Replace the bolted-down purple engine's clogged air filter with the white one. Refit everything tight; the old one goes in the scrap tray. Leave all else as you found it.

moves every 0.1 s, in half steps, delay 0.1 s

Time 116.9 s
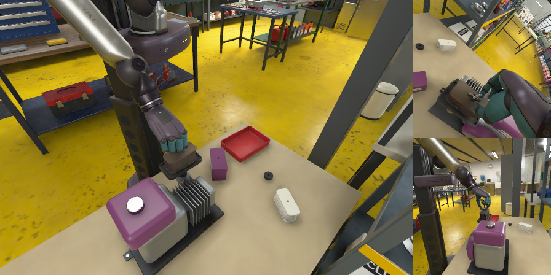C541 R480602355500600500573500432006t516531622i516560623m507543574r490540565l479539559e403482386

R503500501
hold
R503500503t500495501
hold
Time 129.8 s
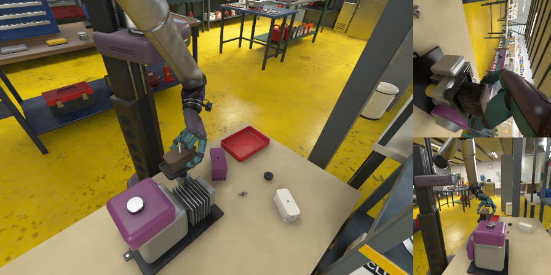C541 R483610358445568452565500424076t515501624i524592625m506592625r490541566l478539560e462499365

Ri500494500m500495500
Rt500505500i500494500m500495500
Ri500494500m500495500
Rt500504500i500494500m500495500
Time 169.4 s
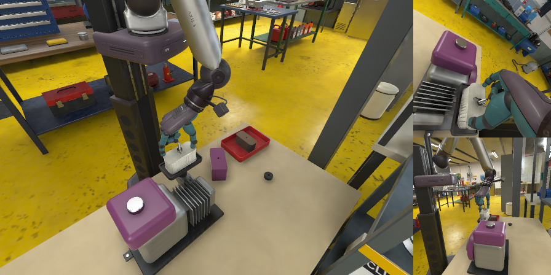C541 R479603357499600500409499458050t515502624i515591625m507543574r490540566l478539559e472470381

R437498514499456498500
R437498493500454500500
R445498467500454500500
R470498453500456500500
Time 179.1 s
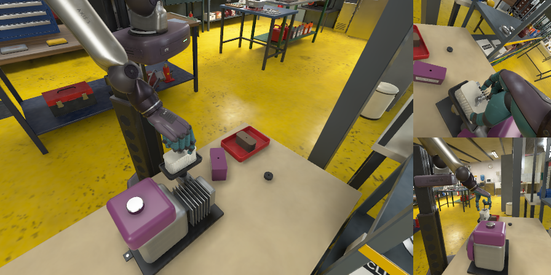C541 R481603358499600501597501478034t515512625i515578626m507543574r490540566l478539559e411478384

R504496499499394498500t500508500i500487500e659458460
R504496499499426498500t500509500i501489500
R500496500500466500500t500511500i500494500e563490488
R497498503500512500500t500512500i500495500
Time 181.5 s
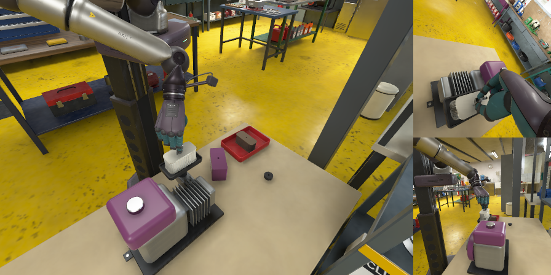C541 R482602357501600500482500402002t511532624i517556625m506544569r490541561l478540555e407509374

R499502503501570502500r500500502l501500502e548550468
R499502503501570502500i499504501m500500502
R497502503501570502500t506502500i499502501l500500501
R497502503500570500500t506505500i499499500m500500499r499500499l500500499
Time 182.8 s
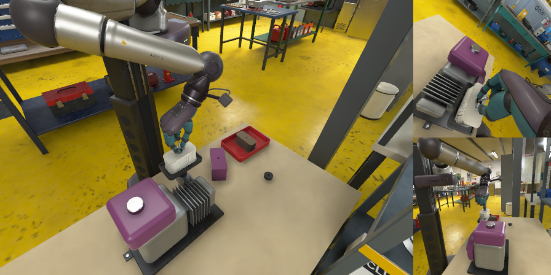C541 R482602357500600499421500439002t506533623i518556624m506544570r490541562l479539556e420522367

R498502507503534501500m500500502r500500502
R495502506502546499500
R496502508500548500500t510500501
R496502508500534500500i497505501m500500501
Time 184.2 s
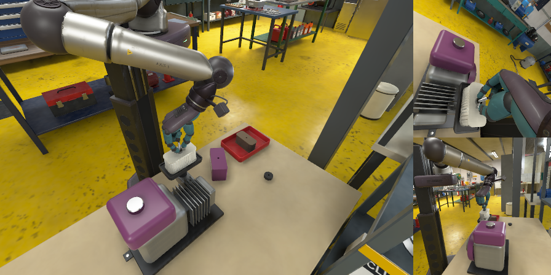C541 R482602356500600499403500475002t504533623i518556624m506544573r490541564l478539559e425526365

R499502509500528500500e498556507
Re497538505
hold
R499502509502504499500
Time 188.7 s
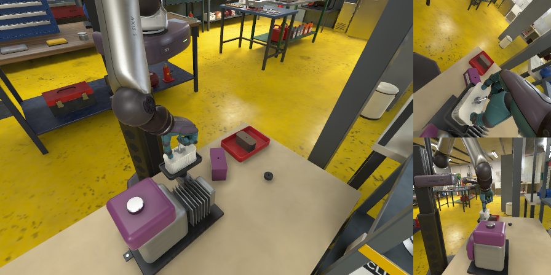C541 R482602357500600500563500577037t515511625i515583625m506544574r490540566l479539560e459474375

R496498501500498500500t500511500i500488500
R496498501500484500500t500511500i500488500e535504504
R498498501500472500500t500510500i500489500e547506504
R501500502500474500500t500510500i500495500
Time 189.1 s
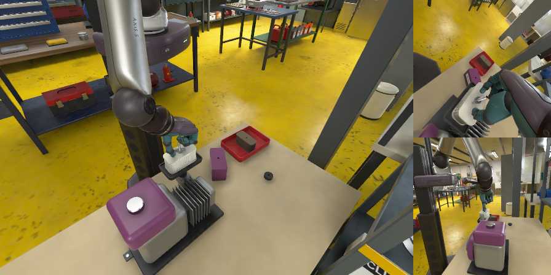C541 R481602357500600500559500581018t515523625i515569626m506543574r490540566l479539560e464475376

Rt500504500i500495500
Ri500498500
R497498503500502500500t500508497i501489497m500500499r500501499l500500499
R499498503498520501500t500502499i500498499m500500501r500501500l500499500e501494504
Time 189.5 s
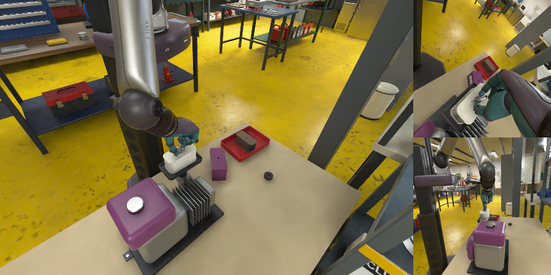C541 R482602357500600501552500585009t515529625i515563626m506543574r490540566l479539560e466476376

R499498503498542501500t501508498i501493498m500500499r500500499l500500499
R499498503498556501500i501496499m500500498r500500498l500500498
R497498503500560500500m500500497r500500497
R498498501499562498500t501505499i500495499m500500497r500500497l501500498
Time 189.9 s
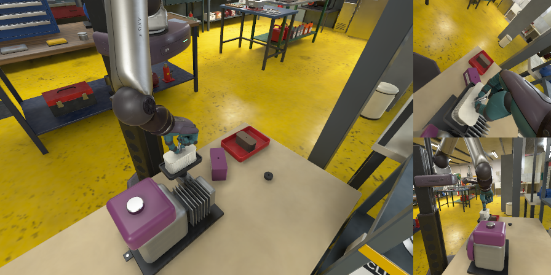C541 R482602357500600500571500570002t514534623i516559624m506544573r490540564l478539558e464473377

R498500501499562498500t503507498i501493498m500500497r500500497l501501498
R498500501500562500500t503505499i500495499m500500497r500500497l501501498
R499500498498562501500t505507499i500494498m500500497l500500498
R499500498498562501500t506506499i499495498m500500497r500500497l500500498e463480510
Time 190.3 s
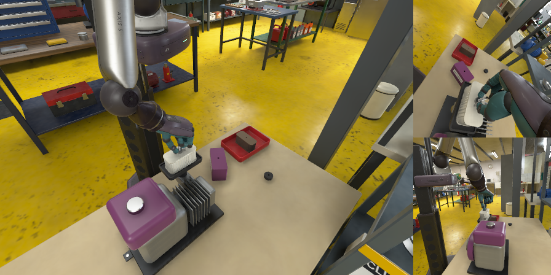C541 R482602358500600501592500540002t508534623i517559625m506544569r490540561l479540555e459470378

R499500496498562501500t508505500i499497499m500500497r500501498l500500498
R498500494497564499500t509503500i499499499m500501498
R499500492497560499500t511501501i498500500
R498500492498544501500i498501500m500500502r500501501l500500501
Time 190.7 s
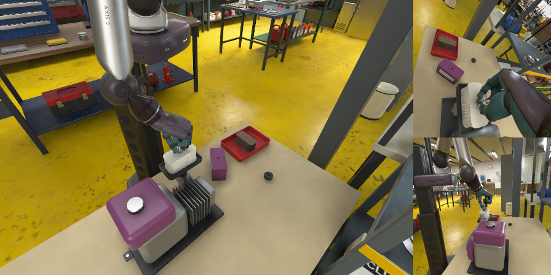C541 R482602359500600501600500504001t502535622i518558624m506544566r490541559l479540553e453467380

Rt513500502i497502501m500499503r500500502l500500502
Rt514499502m500499504r500500503l500500503
Rr500499503
Ri497503500m500500503l501500502
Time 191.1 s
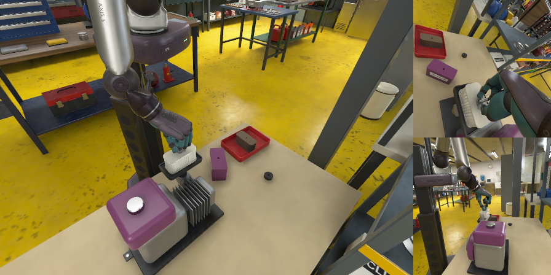C541 R482602359500600501600500491001t500535622i518557625m506543569r490541561l478540556e452466381

Rt512499502i498503501r500500502
Rt511495502i497508501m500500502r500500502
Rt510487502i498516501m500500502r500500502l500500502
R497498490t509481502i498521501m500500503r500500502l500499502
R497498490t510479502i497523501r500500502l500500502
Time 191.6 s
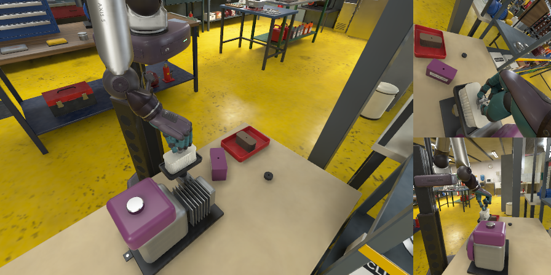C541 R482602359500600501600500491002t500534621i519558624m506543572r490541564l479540558e452466381

Rt513478503i496526502l500499501
Rt511490501i495526501
Rt506498501i495525500m500500501
Rt502502501i493518499
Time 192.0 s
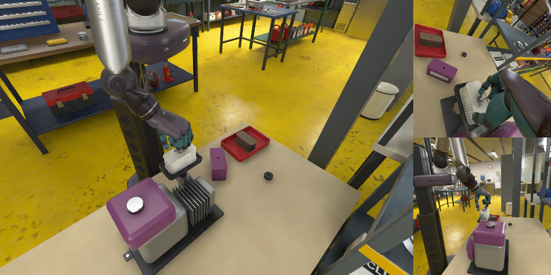C541 R481602358500600500599500490036t515512624i516582625m506543574r490541566l479539559e452466381

Ri499497500
Rt499502500i501490501
hold
Ri501494500
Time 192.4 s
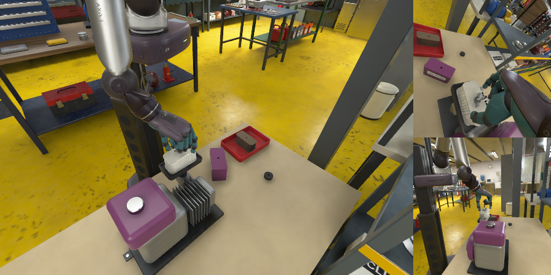C541 R482602357500600500599500489034t515514625i514583625m506544575r490541566l479539559e452466381

hold
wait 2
R499496503
R499482503
R501462502
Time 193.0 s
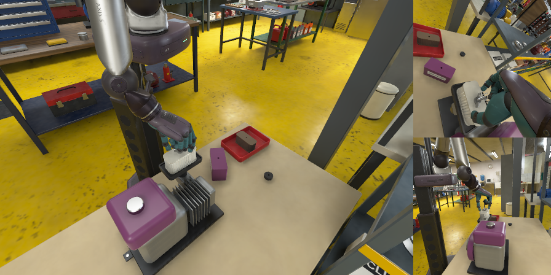C541 R481602357500600500599500489032t515515625i515579625m506544575r490541566l479539559e452465381

R504436507497500499500
R509424516492500501500
R531450545483498499500e492450553
R552492572475496500500e486476528
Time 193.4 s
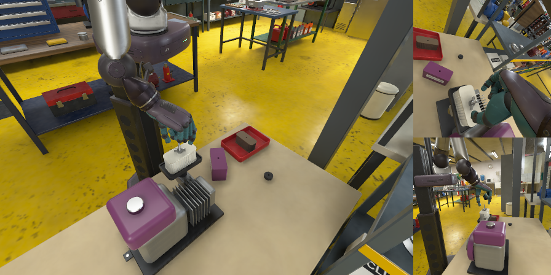C541 R483591358500600497599500489032t515515625i515579625m506544575r490541566l479539559e453456390

R558528582471494501500e494506494
R550544578469494501500e538524475
R546552571469494501500e588542466
R544560566463494501500e626566460
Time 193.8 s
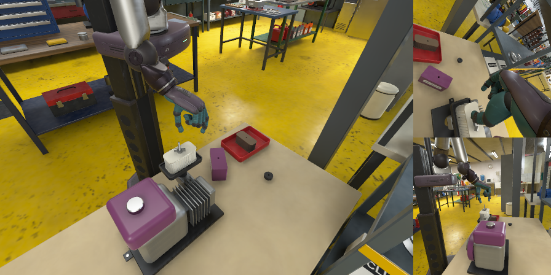C541 R493596372501598480600498493032t515515625i515579625m506544575r490541566l479539559e458459388

R543564562456494501500
R540568559453492503500
R537570556451492503500
R537574556451492503500
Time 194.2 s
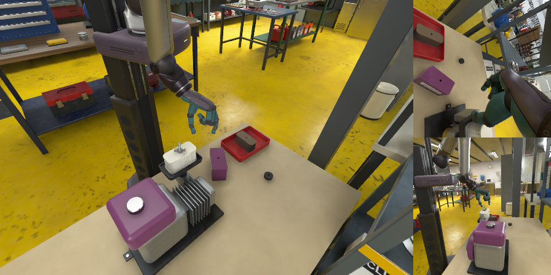C541 R501607382502590457600497498032t515515625i515579625m506544575r490541566l479539559e482478380

R539578557453494503500
R542588558453494503500
R543598556454492500500e599704527
R542608552458492501500
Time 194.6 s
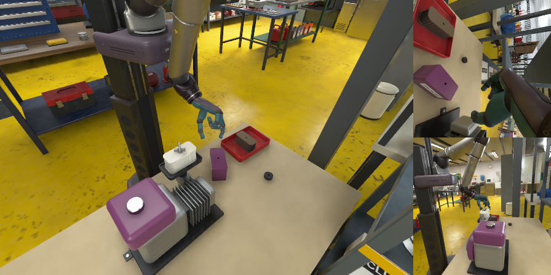C541 R509621390503574433600499503032t515515625i515579625m506544575r490541566l479539559e504511380

R537608538465494501500
R526596517475496500500e527628538
R513576502485498499500e508588525
R505544494
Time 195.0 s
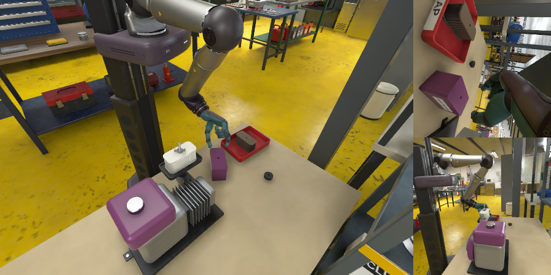C541 R515638395505559420600500506032t515515625i515579625m506544575r490541566l479539559e510537387

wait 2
R498500501500500500500
hold
Ri501501501
Rt500496500i501506501m499500506
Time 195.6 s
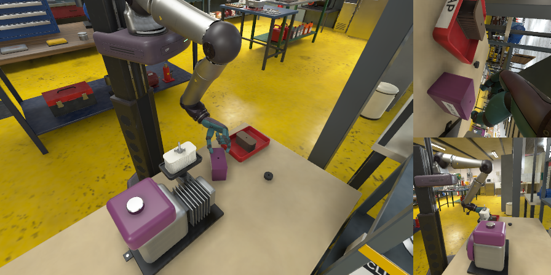C541 R515642395505558418600500507032t515515625i515579625m506544575r490541566l479539559e510539388

Rt500487501i504515501m499508527
Rt500479500i505520500m499535546
Rt500478498i505517499m501559543
Rt500485497i503510498m501555524
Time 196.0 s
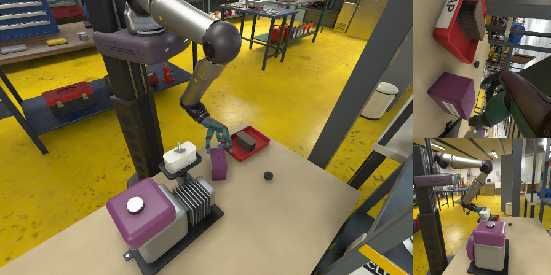C541 R515642395505558419600500507076t515495625i520600626m506572620r490541566l479539559e510539388

Ri504506498m501530504
Rm500512499
hold
hold
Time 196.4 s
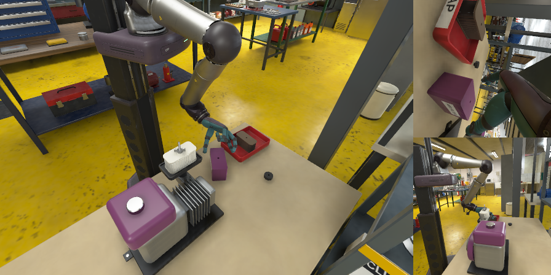C541 R515642395505558419600500507096t515488623i523603625m506606625r490541566l479539559e510539388

hold
hold
Ri500503499
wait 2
R498516492t500504501i500498500m500497500
R495534485t500508502i500495501m500495500
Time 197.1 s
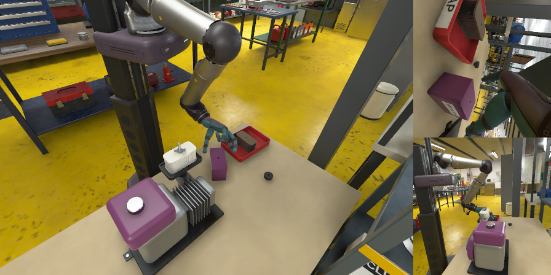C541 R515643394505558419600500507096t515489623i523603625m506606625r490541566l479539559e510539388

R496544480i500496500m500495500
R496544480m500494500
R497536484i501503498
R498528488i501504498
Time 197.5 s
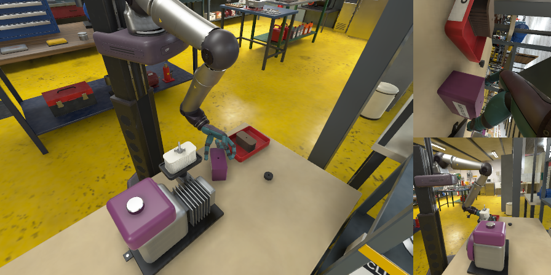C541 R515651391505558418600500507086t515496624i523595627m506599625r490541566l479539559e509544389

Rt500502500i501507498
R499506498t501511501i500503499m500495500r500500499l500501499
Rt500499500i500504498m501500500r500499500l501500500
Rm500501500
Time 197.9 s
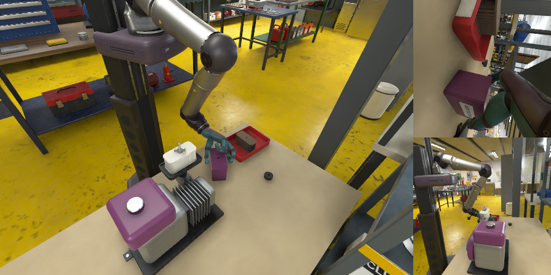C541 R515653390505558418600500507078t515502625i523595627m506595625r490540565l479539559e509546389

Ri500504498r500500501l500500501
Ri500504498
hold
Ri501506498
R496498499t501510501i500504499m500495500r500500498l500500499
Rt501520502i500498500m500490500r500500497l501500497
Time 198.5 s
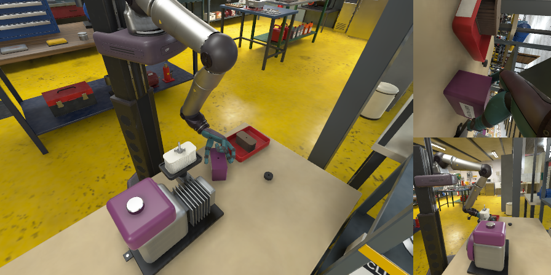C541 R515653390505558419600500507085t515497625i523596627m506597625r490540566l478539560e509546389

Rt501527501i500493501m500487500
Rt500492499i501503498m500504500r500500501l500500501
Rt500483498i501508497m500509500l500500502
Rt500480497i501510496
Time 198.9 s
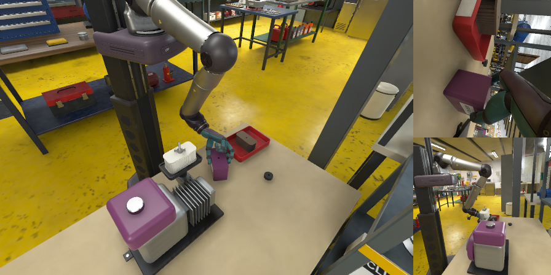C541 R515653390505558419600500507076t515502626i523593628m506594625r491540565l479539559e509546389

Rt500491498
R500500500500496500500t500503500i500504498m500495500
R501500502500488500500t500507500i500497499
R501500502500486500500i500493500
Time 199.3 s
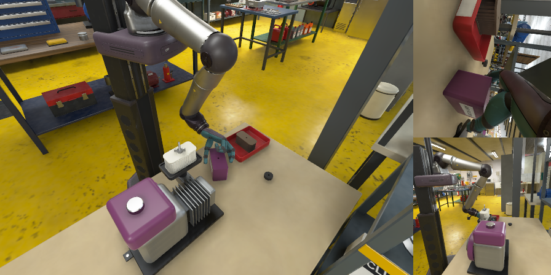C541 R515653390507558419600500509084t515497624i524599625m506594625r490540566l479539559e509546389

Rt500505500i500494500m500495500
Rt500506500i500494500m500495500
Rt500506500i500493500m500495500
Rt500506500m500495500
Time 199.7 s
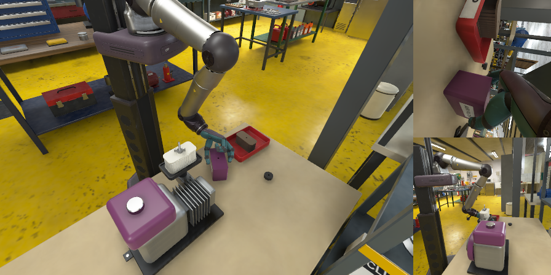C541 R515653390511558419599500513070t515504624i524590625m506588625r490540566l479539559e510545390

Rt500505500i500494500m500495500
Rt500505500i500494500m500495500
Rt500505500i500494500m500495500
Rt500505500i500494500m500495500
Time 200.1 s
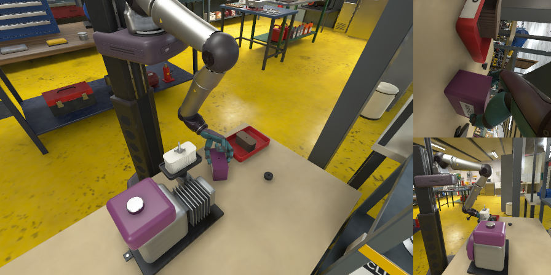C541 R515653390511558419599500513058t515509624i524582625m506582625r490540566l479539559e510545390

Rt499500500i500495500m500495500
Rt500505500i500498500m500498500
Rt501514499i499495500m500496499r500500498l500500498
Rt502524497i499492499m500493498r500500497
Rt501524497i499491499m500491498l501500497
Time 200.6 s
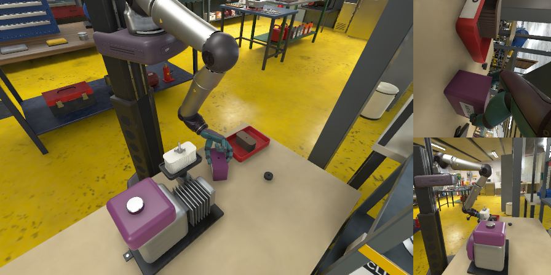C541 R515653390511558419599500513055t515511624i524581625m506581625r490540565l479539559e510545390

R500494500t501523497i499488499m500488498r500500497
R500484500i499487499r500500497l501501498
R500470500l500500498e499476490
R498454501499502498500r499500497l500500498
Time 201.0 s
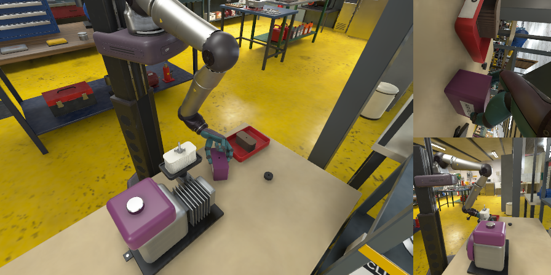C541 R515651390511558419599500513054t515512624i524580625m506580626r491540561l479540556e510543389

R498434501499506498500t501523496m500489497l500500498
R499410498500512500500r500501497l500501498
R499392496498520501500e497406478
R496380495498526501500i499488498r500501498l500501498e487394473
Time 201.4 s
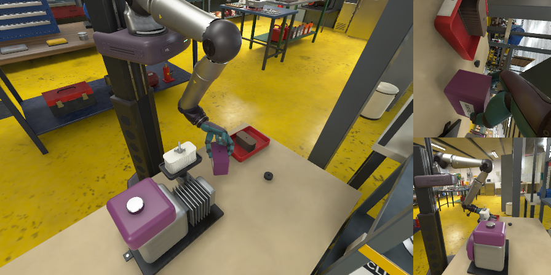C541 R515639390507558419600500509053t515511624i524580626m506580625r490541558l479540553e510531386

R491376492500530500500
R489374487500534500500
R486374483500538500500r500501499l500501499e460384481
R483378478498542501500e453386484
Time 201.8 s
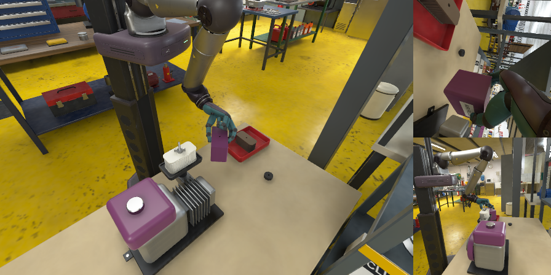C541 R514617388491558419599500490053t515511624i524580625m506580625r490541557l478541552e505511382

R477382474498544501500e443388485
R473388469498544501500i499489499r499501499e436388491
R468392464500544500500e426386498
R461396456500544500500e416384506
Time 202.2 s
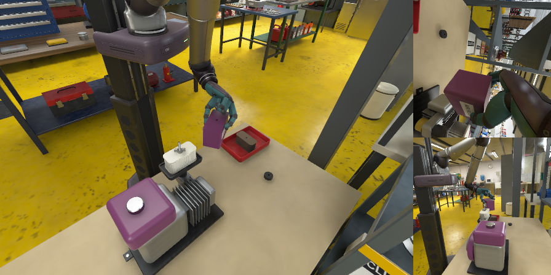C541 R509596383470557424593500464053t515511624i524580625m506580625r490542556l478542551e494490380

R451402446500544500500e406386513
R442412437498542501500e401392519
R431426428498538501500e398406522
R422446420500534500500e400424521
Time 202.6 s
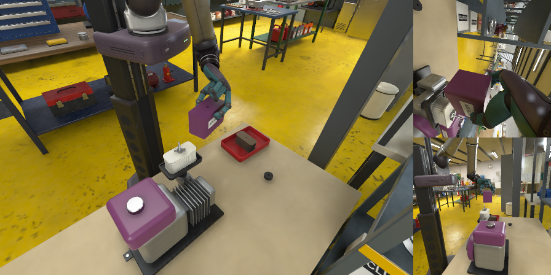C541 R500580374451557434580500441053t515512624i524580625m506580625r490543556l478542551e477471382

R421470418499530498500e414450513
R425498423500524500500e434484498
R441522441498518501500
R461536464500512500500
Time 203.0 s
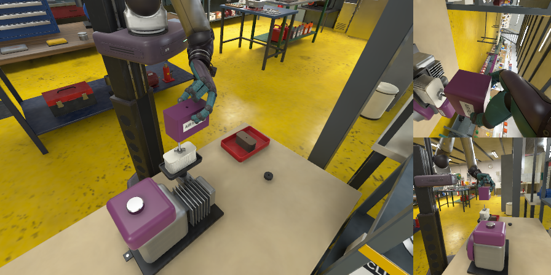C541 R486576360440557444569500427053t515512624i524580625m506580625r490543556l478542551e464466383

R482532485
R494520495
R498506501498502501500
hold
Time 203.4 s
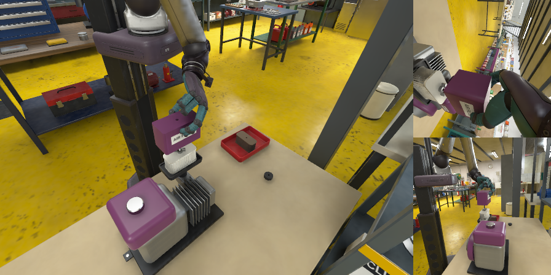C541 R483581357438557446566500425053t515512624i524580625m506580625r490543556l478542551e464470379

hold
hold
R499518503501498497500
R497540505
